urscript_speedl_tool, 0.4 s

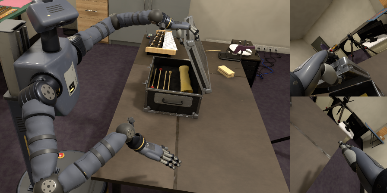R 90 842 735, 9 100 0, 100 -9 4, 28, tips 55 104 75, 26 140 101, 5 153 102, -18 145 97, -40 123 85. L 267 524 1293, 50 87 1, -87 50 -1, 53, tips 15 -18 124, 21 -88 126, 4 -85 125, -12 -92 121, -27 -88 109. Base. Camera 1608, 4 57 82, 100 -6 0

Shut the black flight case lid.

speedl(in_tool([0.000, 0.000, 0.000, 0.00, 0.00, 0.00]), a=5) # right
rq_move(181) # right
set_thumb([0.000, 0.000, 0.000]) # right
set_index([0.000, 0.000, 0.000]) # right
set_middle([0.000, 0.000, 0.000]) # right
set_ring([0.000, 0.000, 0.000]) # right
set_little([0.000, 0.000, 0.000]) # right
speedl(in_tool([-0.026, 0.208, 0.012, 0.51, 0.00, 0.00]), a=5) # left
rq_move(69) # left
set_thumb([0.000, 0.041, 0.000]) # left
set_index([0.000, -0.005, 0.000]) # left
set_middle([0.000, -0.016, 0.001]) # left
set_ring([0.000, 0.001, 0.000]) # left
set_little([0.000, -0.014, -0.004]) # left
set_base([0.000, 0.000, 0.000])
